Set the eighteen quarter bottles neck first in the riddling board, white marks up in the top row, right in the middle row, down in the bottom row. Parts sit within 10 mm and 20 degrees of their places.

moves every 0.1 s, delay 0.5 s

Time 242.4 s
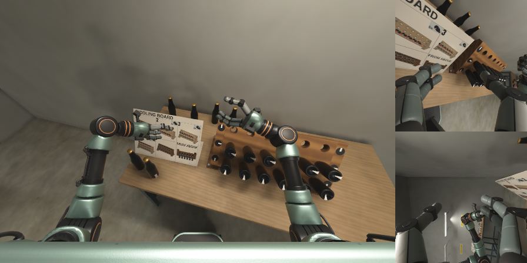C552 R523600355413483546486598512074t500455646i512545647m488545647e577630251 L457637351560570538579439489073t500546645i512455647m488455647e417628256 E500552

L480520484489490515500
L486514487492493512500
L493507492495496507500
L498502497
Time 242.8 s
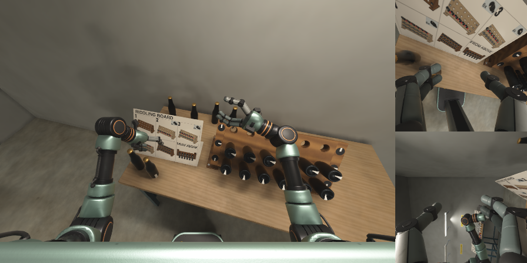C552 R523600355413483546486598512074t500455646i512545647m488545647e577630251 L441653344522595524596475511073t500546645i512455647m488455647e426630257 E500552

L500500500500500500500
hold
L500499499
hold
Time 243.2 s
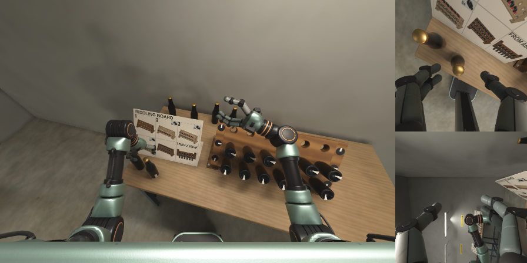C552 R523600355413483546486598512074t500455646i512545647m488545647e577630251 L432661337500599511597497525073t500546645i512455647m488455647e431631256 E500552

hold
hold
R499499499
hold
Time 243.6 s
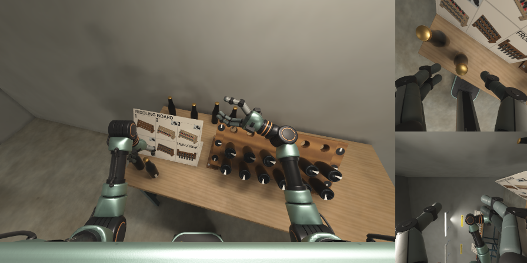C552 R523600355413483546486598512074t500455646i512545647m488545647e577630251 L432662337499599510597498526073t500546645i512455647m488455647e431631256 E500552

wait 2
L502510499499500500500
L503522500498500500500
L502532500497500500500
L501538500496500500500
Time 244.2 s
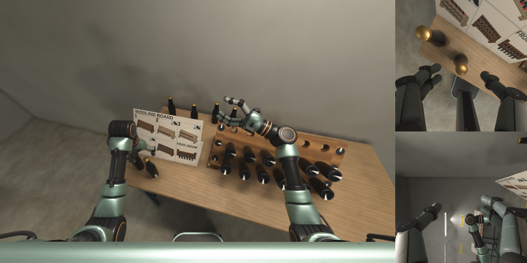C552 R523600355413483546486598512074t500455646i512545647m488545647e577630251 L432662337499599510597498526073t500546645i512455647m488455647e431631256 E500552

L500540499496500500500
L500537499496500500500t500496500i500504500m500504500
L500529499497500500500t500488500i500512500m500512500
L500520499498499500500t500488500m500512500
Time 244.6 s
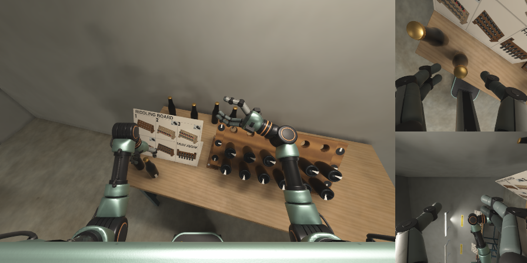C552 R523600355413483546486598512074t500455646i512545647m488545647e577630251 L433670338499600507597499526073t500546645i512455647m488455647e433631256 E500552

L499512499t500488500i500512500m500512500
L499506499500500500500t500488500i500512500m500512500
L500502499t500492500i500508500m500508500
Lt500492498i500506498m500506498
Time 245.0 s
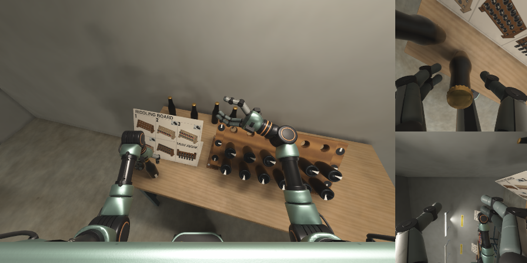C552 R523600355413483546486598512074t500455646i512545647m488545647e577630251 L433686337500600501597500526066t500542645i512459647m488459647e434631257 E500552

L500501499t500479493i500516495m500515495
L500499499t500468486i500525491m500524491
R499499500499500500500 L500488499i500525492m500525492
R497499500499499499500 L502475501501502499500t500467486i500527491m500527491
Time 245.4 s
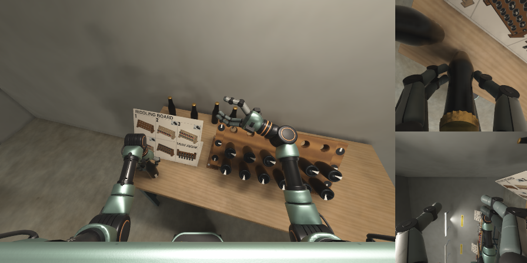C552 R523600355413483546486598512074t500455646i512545647m488545647e577630251 L433689338499600500596501526045t500531646i512469648m488469647e434631258 E500552

R496499499498499499500 L510464508506508495500m500527492
R497501499498499499500 L518459514511515491500
R497501499498499499500 L525459518515521490500
R497501500497499499500 L528462519518523489500
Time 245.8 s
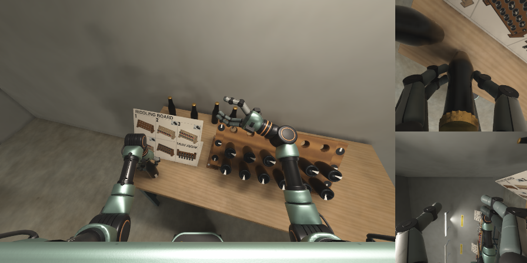C552 R523600355413483546487599511074t500455646i512545647m488545647e577630251 L433686337500600500597500526042t500529645i512469646m488470646e434631257 E500552

R497500501497498499500 L530465520520524489500
R497500501498498499500 L529466519521524490500
R496500500498499498500 L529465517522522491500
R496500499498499498500 L530464515524521492500
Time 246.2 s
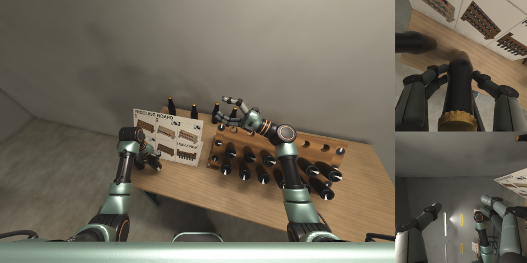C552 R521601356412485545488599508074t500455646i512545647m488545647e576630253 L440673343511599513599488506042t500529645i512470646m488470646e434631257 E500552

R496500499498499499500 L530462513525521492500
R497500500497499499500 L530460512526520492500
R497500501497499499500 L529459510526518492500
R496500501498499499500 L530456508527517492500
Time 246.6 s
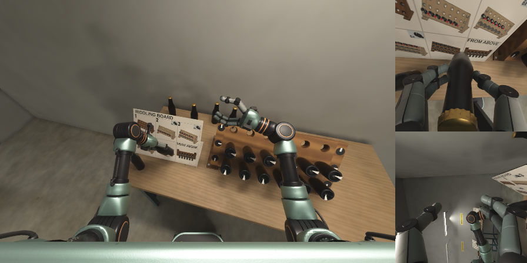C552 R520601357411489543489599504074t500455646i512545647m488545647e574630254 L453659352533588534592478467042t500529645i512470646m488470646e433631256 E500552

R496500501498499499500 L528454506528515492500
R496500501498500498500 L527452504529513490500
R496499501498500498500 L527450502530511489500
R495498502 L526448501529509488500
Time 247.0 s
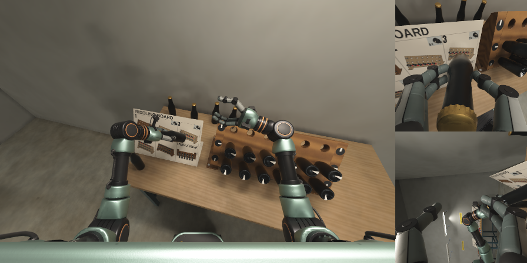C552 R518602357410492542491600500074t500455646i512545647m488545647e573630256 L466642358554568550576488436042t500529645i512470646m488470646e434632255 E500552

R495497504501501498500 L522452499525506487500
R494496505502501498500 L518458499522503487500
R494495505503502498500 L512466498517501489500
R495496505504502499500 L508474497512501491500
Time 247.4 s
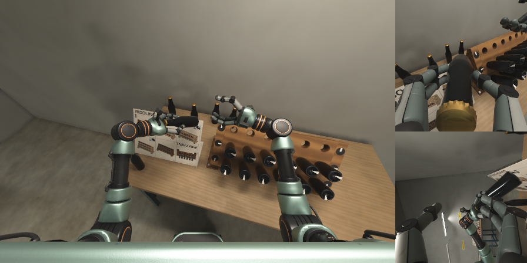C552 R516602358409495542493600497074t500455646i512545647m488545647e571630258 L479622361572536560561510421042t500529645i512470646m488470646e437632253 E500552

L504484497507501495500
L501494498503500498500
hold
hold
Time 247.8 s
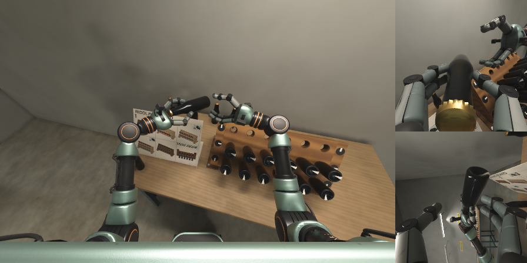C552 R514601361410496543495600499074t500455646i512545647m488545647e568629260 L487604361578504562559524423042t500529645i512470646m488470646e442632251 E500552

R489498504 L500499497501500497500
R478497509501500499500 L500499496501500495500
R472497511 L499500495501499494500
R472498511t500504500i500496500m500496500 L498499496501499495500
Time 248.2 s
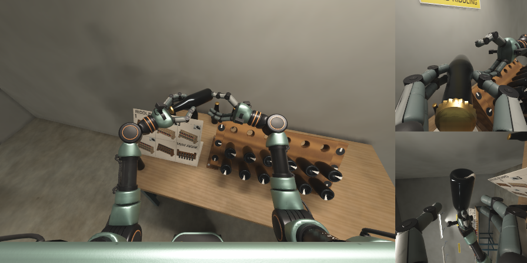C552 R513601362410495544496600502074t500455646i512545647m488545647e567629261 L488600361579497562560527425042t500529645i512470646m488470646e443632251 E500552

R479498509t500511500i500488500m500488500 L499499497501500497500
R487498505t500511500 L500498498
R494498502t500512500i500488500m500488500
R497498500t500512500i500488500m500488500
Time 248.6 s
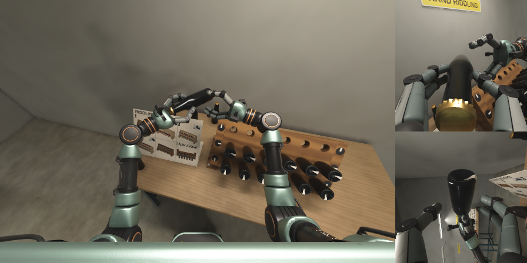C552 R506601365410496544496600502074t500455646i512545647m488545647e559629264 L488600360578492562562524425042t500529645i512470646m488470646e444633249 E500552

Rt500502500i500492500m500499500
R499499499t500513497i500491498m500491498
Rt500526491i500482495m500481495
Rt500535486i500475492m500474492 Lt500475491i500520494m500521494
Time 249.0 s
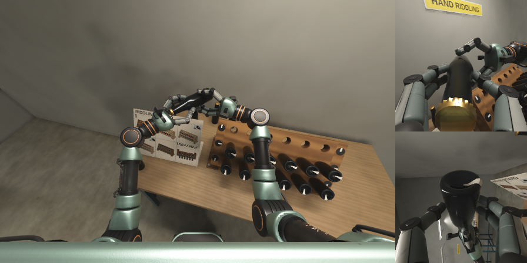C552 R500600369410496544497600502052t500465646i512534647m488534647e552627267 L488600360578490562563523425042t500529645i512470646m488470646e444633248 E500552

Ri500475492 L500498497t500491498i500507499m500507499
R500498499t500534486i500473491m500472491 L497498495t500501500i500499500m500499500
R505498502 L489498489t500502500i500498500m500498500
R511498507i500472491 L480499483500500500500t500503500i500497500m500497500
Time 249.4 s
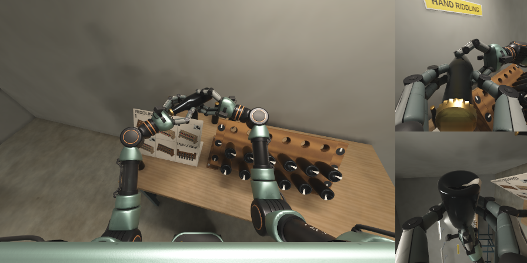C552 R499600369410496544497600502048t500467646i512532647m488532647e552627267 L488600360577490563563523426042t500529645i512470646m488470646e444633248 E500552

R517498511502501499500 L471502476500500502500t500507500i500493500m500494500
R522499513504501497500 L466505474499500504500t500515500i500486500m500487500
R524505506513500491500 L468516483497501513500i500488500
R523509496523499485500 L473527496496503521500
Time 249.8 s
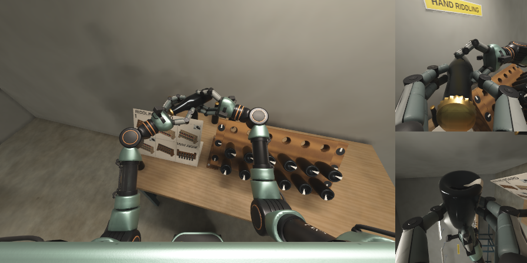C552 R500601370410496544497600502047t500469645i512532647m488533647e553627268 L486600358578490562563523426044t500530645i512470647m488469647e441633247 E500552

R522513489528499481500 L476534504494503525500t500504500
R519513487528498481500 L477535507491502524500
R516513485528497480500 L477533507489501523500
R515513484529497480500 L475532506488500521500
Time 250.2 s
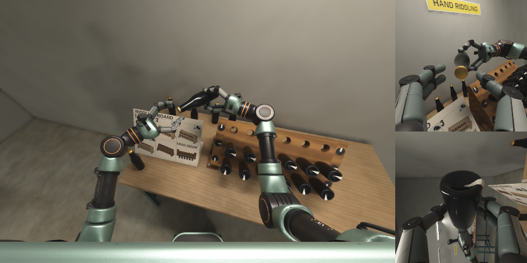C552 R509602374410498544503599511047t500469645i512532647m488533647e561625272 L473604350578498562560527425067t500542645i512458647m488458647e420632239 E500552

R514513483529496480500 L473531505487499520500
R514512483528495481500 L471530505486498518500
R513512484527494481500 L470528504485497517500
R514514484527494480500 L469528503484495516500
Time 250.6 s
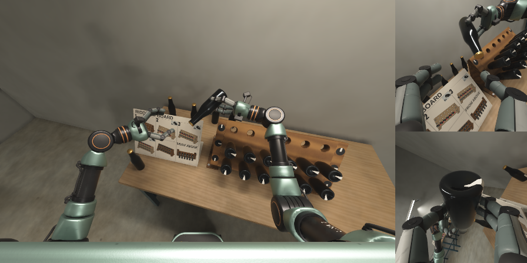C552 R517608370410506542528582549047t500469645i512532647m488533647e569626268 L463619352575532557546536419073t500546645i512455647m488455646e408628245 E500552

R513513484528493480500 L469527501483494515500
R513513483527492480500 L468526500483493514500
R513512483527491480500 L467525498483491514500
R514513483527490480500 L467524497482490514500
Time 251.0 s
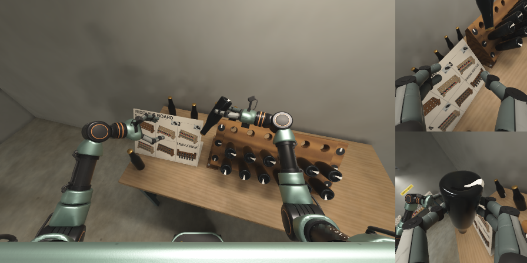C552 R523615363410515541543545578047t500469645i512532647m488533647e576627263 L450633355562562549539530413074t500546645i512455647m488455646e406625252 E500552

R514513484526489480500 L467522496482489513500
R514514485526489480500 L466521495483488513500
R513513486526489480500 L467520494484487513500
R513513487525489480500 L469518493484487513500
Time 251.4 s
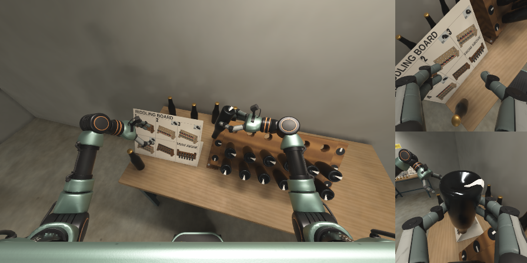C552 R528621357412526539540497592047t500469645i512532647m488533647e582627257 L436645355542583536544517412074t500546645i512455647m488455646e407624259 E500552

R514513489523489481500 L472515492486488513500
R512512493519490484500 L477512493489490511500
R510510495515492487500 L482509494492491509500
R507507496510495490500 L487506495494494506500
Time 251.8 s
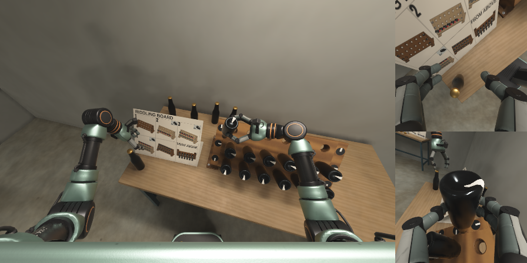C552 R534628351415537537518454587047t500469645i512532647m488533647e588626252 L421655353521596519556504418074t500546645i512455647m488455646e410622266 E500552

R504502497506498495500 L493502496497497504500
R501499498502499498500
hold
hold
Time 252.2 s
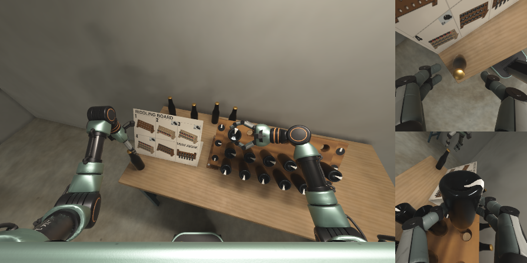C552 R539634348420546538492430571047t500469645i512532647m488533647e592625248 L411661350504600503569500427074t500546645i512455647m488455646e412621271 E500552

hold
hold
R500497499
Rt500532488i500471490m500471491
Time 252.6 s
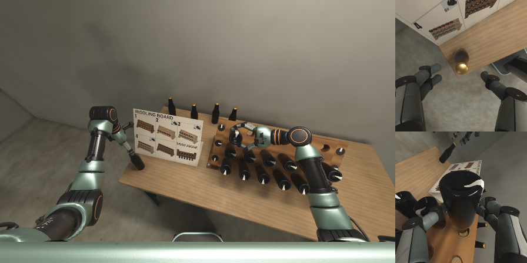C552 R540635348421549538487427567047t500469645i512532647m488533647e592625248 L409662350500600500571500429074t500546645i512455647m488455646e413621272 E500552

R500497498
hold
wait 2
R501502502502500500500 L500510497
R502506506 L500521496
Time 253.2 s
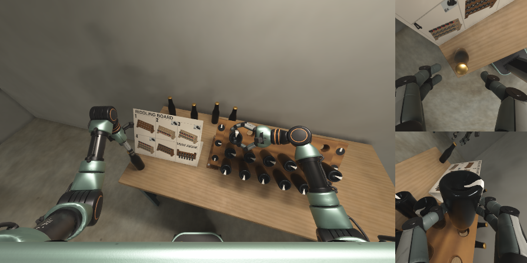C552 R540635348421549538487427567047t500469645i512532647m488533647e592625248 L409662350500600500571500429074t500546645i512455647m488455646e413621271 E500552

R503510511502500500500 L500532496
R504513516 L500537498
R505516520 L500539499499499500500
R506517521 L500537499t500495500i500504500m500504500
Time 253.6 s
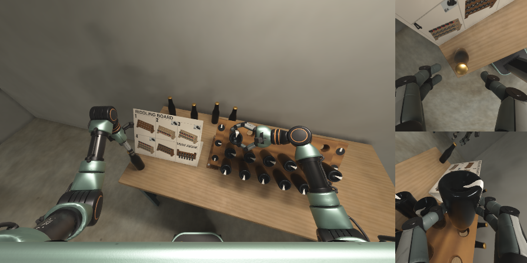C552 R540636348421548538487426566047t500468645i512531647m488532647e592625248 L409664350500600501571500429074t500546645i512455647m488455646e413621271 E500552

R506516519 L500529499t500487500i500512500m500512500
R505513515 L500520498m500512500
R503508510 L500511498t500488500i500512500m500512500
R502504506 L500506498t500488500i500512500m500512500
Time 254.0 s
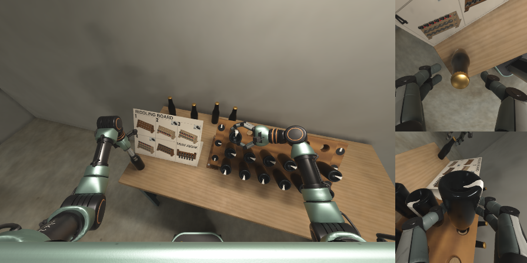C552 R542643357421548539487425565047t500468645i512531647m488532647e588626254 L409681349501600499571499430073t500546645i512455647m488455646e416623270 E500552

Lt500492500i500508500m500508500
R502500501t500526492i500479494m500479494 Lt500490497i500509498m500508498
R502500501t500509498i500493499m500493499 Lt500477492i500518495m500517495
R505498499t500499500i500501500m500501500 L500499499t500468486i500526491m500524492
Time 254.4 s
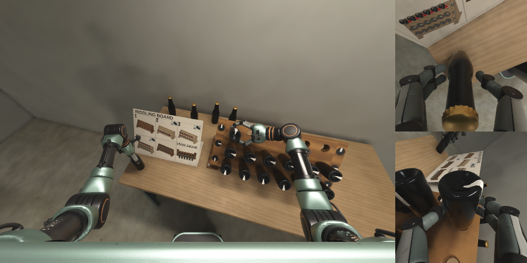C552 R544648362421547539487425565047t500468645i512531647m488532647e585625260 L409689349500600499571499430050t500534645i512466647m488467647e418623270 E500552

R512494495t500498500i500502500m500502500 L501488499500500500500t500469487
R520489490500501500500t500498500i500504500m500504500 L503475500501500499500t500467487i500528491m500526492
R527481484497501501500t500498500i500504500m500505500 L513463505504501495500t500468487
R528476480493502504500t500490500i500512500m500511500 L525457509508501491500
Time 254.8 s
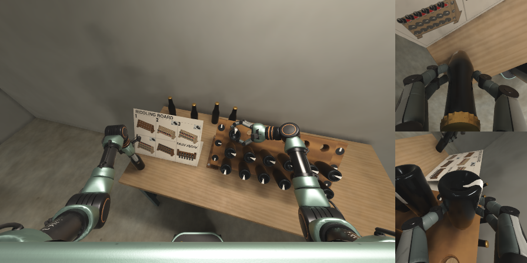C552 R544648364421547539487425565048t500467645i512531647m488532646e585625262 L409690349500600500571500430044t500530645i512469647m488470647e418623271 E500552

R519474480484504509500i500510500 L534456512510502487500
R507475482476507513500 L539459513512502485500
R496477487472508515500 L539465513512502484500
R489480492473509517500 L537468511511502484500
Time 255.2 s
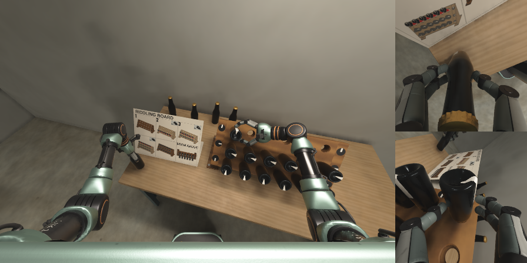C552 R551644360421548539488426567054t500464645i512535647m488535647e593622257 L412682349504600502571499429042t500529645i512469647m488470646e417623268 E500552

R484480497474510518500 L536468510511502485500
R480481500474511518500 L536467508511502485500
R478482503474511519500 L537466507512501484500
R477483506475511519500 L536467507512500484500
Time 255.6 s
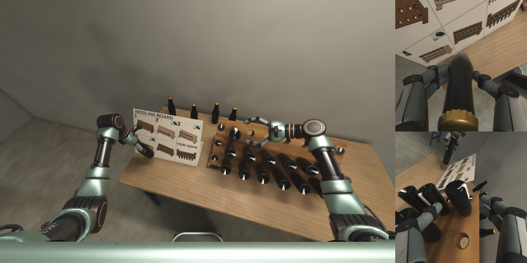C552 R555634353417545532505449586073t500455645i512544647m488544647e601618256 L427665356523596517568497427042t500529645i512469647m488470646e416624267 E500552

R476483508475511520500 L536466507512500483500
R476484508475510519500 L534466507511499483500
R475484509474510520500 L535465507511498482500
R476483509475509520500 L534465507510497481500
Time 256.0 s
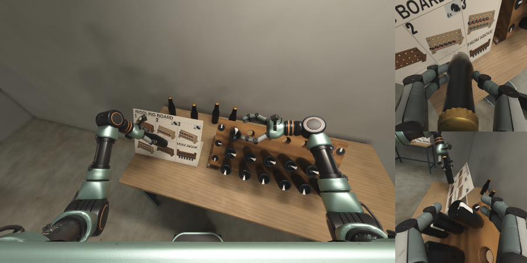C552 R547626353411534530528489595073t500454645i512544647m488545647e598620257 L443652360543585531566494425042t500529645i512469647m488470646e418625265 E500552

R477483509475508520500 L532465505509496480500
R477483509475507520500 L531464504508496480500
R476483509474506521500 L530463503508496479500
R477484509475505520500 L528464502507495478500
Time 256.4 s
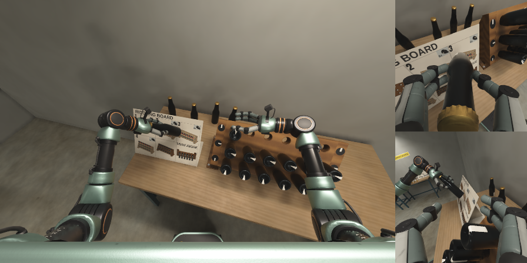C552 R537619358408520533538534586073t500454645i512544647m488545647e590623259 L459638364561565544565490425042t500529645i512469647m488470646e422627263 E500552

R477484509475504521500 L526464501505495476500
R477483508475503521500 L525463501504496475500
R480484507477502519500 L521466500502496477500
R482485506480501517500 L518470499501497479500
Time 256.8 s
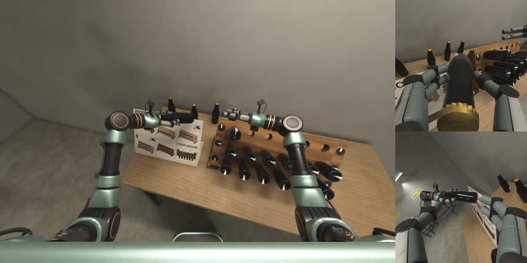C552 R527612362408505538530573561073t500454645i512544647m488545647e580626262 L473623367574540555565480427042t500529645i512469647m488470646e428629261 E500552

R486489504485501513500 L513476498501498483500
R490492503489501509500 L509482498501498487500
R494495500494500505500 L505489498501499492500
R498497499498500502500
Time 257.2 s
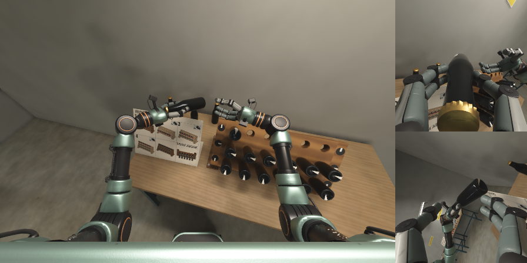C552 R517605367410493543506595529073t500454645i512544647m488545647e570628264 L483608369578511561560462430042t500529645i512469647m488470646e437631258 E500552

hold
hold
hold
hold
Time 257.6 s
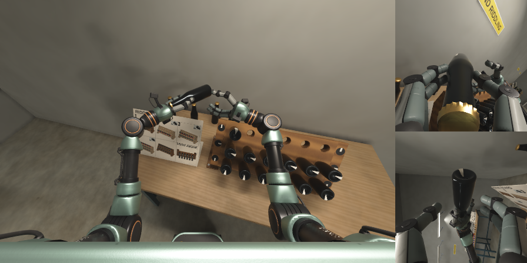C552 R513602369412487545492599512073t500454645i512544647m488545647e564628265 L488600369577495563554451431042t500529645i512469647m488470646e443631257 E500552

L500498498
R500499497
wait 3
B503501497
B510504488
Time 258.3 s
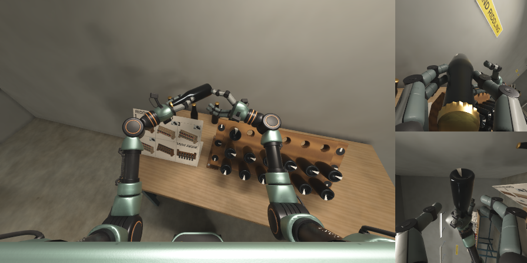C552 R513602369412487545492599512073t500454645i512544647m488545647e564628264 L488600369577495563553451431042t500529645i512469647m488470646e443631257 E500552

B522508475
R499501502 B533512462
B544516450
B551518442
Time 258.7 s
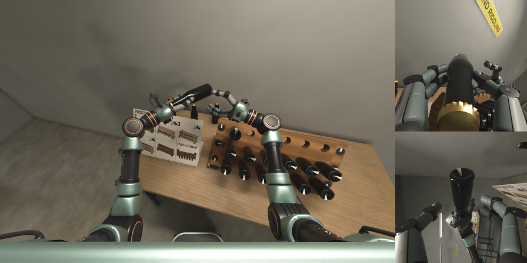C552 R513602368412487545492599512073t500454645i512544647m488545647e564628265 L488600369577495563553451431042t500529645i512469647m488470646e443631257 E500552

B558520434
B559520432
B561520431
B559519433
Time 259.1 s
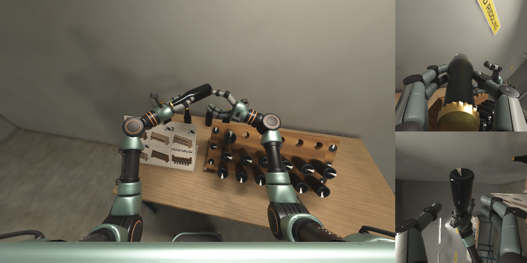C552 R513602369412487545492599512073t500454645i512544647m488545647e564628265 L488600369577495563553451431042t500529645i512469647m488470646e443631254 E500552

B553517438
B547516445
B538513456
B529510466
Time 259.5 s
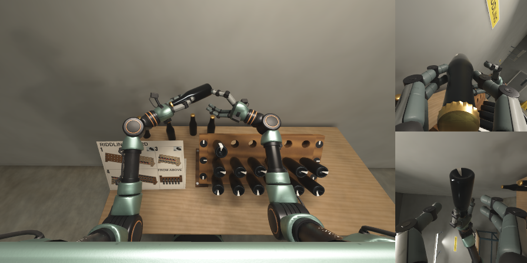C552 R513602368412487545492599512073t500454645i512544647m488545647e565628263 L488600369577495563553451431042t500529645i512469647m488470646e444631252 E500552

B517506479
hold
hold
hold
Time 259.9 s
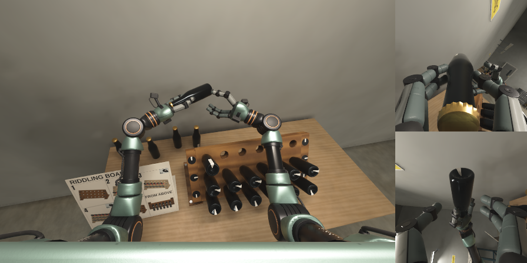C552 R513602368412488545492599512073t500454645i512544647m488545647e565628262 L488600368577495563553451431042t500529645i512469647m488470646e444631255 E500552

hold
hold
hold
hold
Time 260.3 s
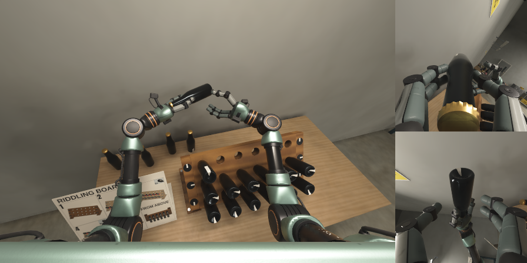C552 R513602367412487545492599512073t500454645i512544647m488545647e565628263 L488600368577495563553451431042t500529645i512469647m488470646e443631255 E500552

hold
hold
hold
R499498497501500500500 L500497496495501495500
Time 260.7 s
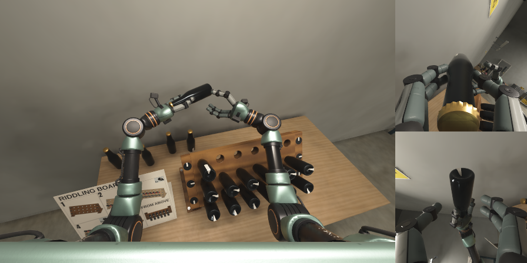C552 R513602369412487545492599512073t500454645i512544647m488545647e564628264 L488600369577495563553451431042t500529645i512469647m488470646e443631257 E500552

R499497496503500500500 L500497495489502489500
R499495494504500500500 L500496493484502484500
R499494493505500500500 L500494492481503481500
R500494492505500500500 L500492491478504478500
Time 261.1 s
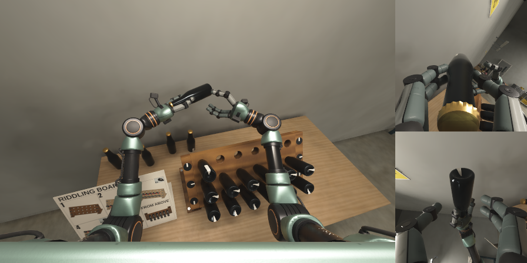C552 R513602368412487545492599512073t500454645i512544647m488545647e564628264 L488600369577495563553451431042t500529645i512469647m488470646e443631257 E500552

R500494492506500500500 L500492491476504476500
R501494492506500500500 L500493491475505476500
R500495492506500500500 L501493492475505476500
R500495492506500500500 L501493491474506476500
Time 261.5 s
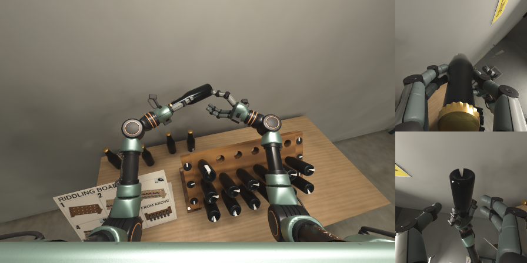C552 R513601367412485544492598517073t500454645i512544647m488545647e564629263 L488599366578493562539427443042t500529645i512469647m488470646e443631255 E500552

R500494492506500501500 L500492491474506477500
R501494492506500501500 L500492491474506477500
R501494492506500500500 L500493491475506477500
R500494492506500500500 L500493491474507477500
